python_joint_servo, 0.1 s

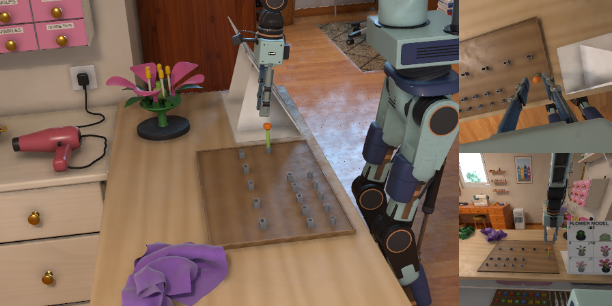R joints -42 35 -23 120 29 22 -4, 448 157 925, 13 0 -99, 1 -100 0, 36. Torso joints 439. Base. Camera 650 1708 1527, -6 -90 -42, -99 10 -7
arm.servo_j([-0.736, 0.610, -0.410, 2.103, 0.500, 0.385, -0.062])
arm.gripper.move(0.036)
torso.move(0.439)
base.move(0.000, 0.000, 0.000)

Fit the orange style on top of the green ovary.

arm.servo_j([-0.744, 0.629, -0.411, 2.123, 0.562, 0.361, -0.114])
